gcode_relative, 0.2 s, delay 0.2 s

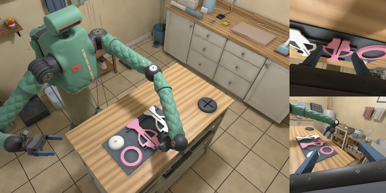R 582 -480 1170, 74 67 -9, 64 -66 40, 110. L 913 -20 967, -60 5 -80, -10 -99 1, 78. Base. Camera 1243 -556 2124, -43 49 -75, 75 66 1

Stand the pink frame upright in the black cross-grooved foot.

T1 G91 G1 X-0.4 Y1.5 Z0.8
T2 G91 G1 X-0.4 Y0.8 Z0.6 A-0.2 B0.1 C0.2 S78.0
M100 (base) 0.0 -0.1 -0.1
